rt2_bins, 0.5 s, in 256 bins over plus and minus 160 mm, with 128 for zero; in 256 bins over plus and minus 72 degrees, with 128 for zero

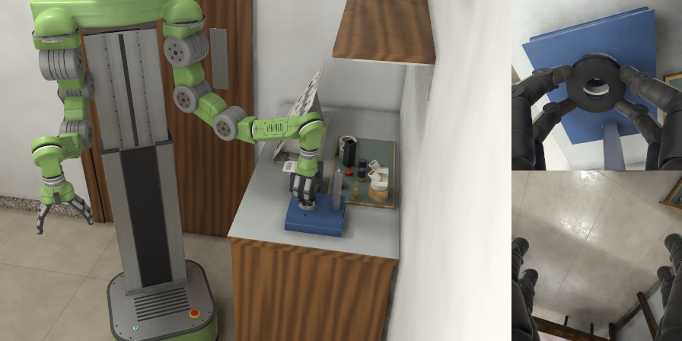R 372 -269 123, 0 0 -100, 0 100 0, 126, tips 18 -74 147, 18 74 147, -18 74 147, -18 -74 147. L 436 501 106, -1 0 -100, -71 71 0, 42, tips 19 28 146, 18 -30 146, -18 -28 146, -18 27 146. Base. Camera 1807 -93 1155, -80 24 -54, 30 95 -1

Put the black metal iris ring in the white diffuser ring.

0 128 128 128 128 128 128 0 128 128 128 128 128 128 128 128 128 128 128 128 129 129 122 128 128 128 201 128 128 128 128 128 128 128 128 128 128 128 128 128 128 128
